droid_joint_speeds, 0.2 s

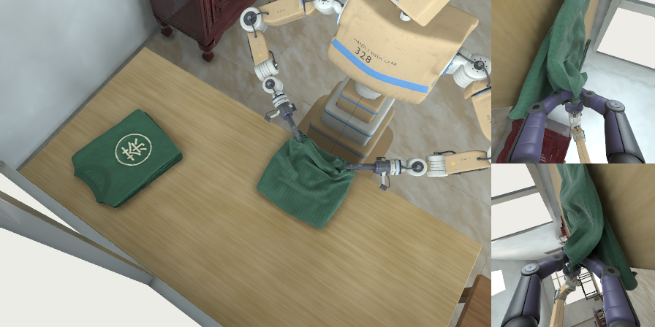R joints 52 55 -82 110 3 5 -103, 456 -103 843, 49 85 -19, -37 0 -93, 1, tips 0 -11 144, 0 7 144. L joints 76 54 -118 110 24 3 -96, 455 108 843, 50 -84 -19, 37 1 93, 1, tips 0 11 145, 0 -6 144. Torso joints 384. Base. Camera 1112 95 2117, -33 -22 -92, -57 82 1

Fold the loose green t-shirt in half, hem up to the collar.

[-0.09, 0.05, -0.02, -0.14, 0.10, 0.32, -0.12, 1.00, 0.000, 0.000, 0.000, 0.000, 0.000, 0.000, -0.09, 0.05, -0.03, -0.13, 0.10, 0.31, -0.09, 1.00, 0.000, 0.000, 0.000, 0.000, 0.000, 0.000, 0.000, 0.000, 0.000, 0.00]
